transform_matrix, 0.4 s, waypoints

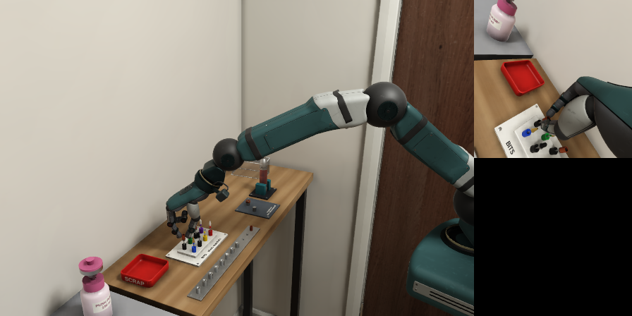R 599 445 58, 0 0 -100, 78 62 0, 0, tips 15 36 124, 16 58 125, 6 44 66. Camera -141 1071 661, 62 -69 -39, -74 -67 0
matrix: -0.621 0.784 0.002 0.599 0.784 0.621 0.000 0.445 -0.001 0.001 -1.000 0.058; gripper: 0.000; thumb: 0.015 0.036 0.124; index: 0.016 0.058 0.125; middle: 0.006 0.044 0.066

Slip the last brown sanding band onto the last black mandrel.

matrix: -0.621 0.784 0.001 0.599 0.784 0.621 0.001 0.445 0.000 0.001 -1.000 0.059; gripper: 0.005; thumb: 0.015 0.032 0.124; index: 0.015 0.061 0.125; middle: 0.006 0.045 0.070
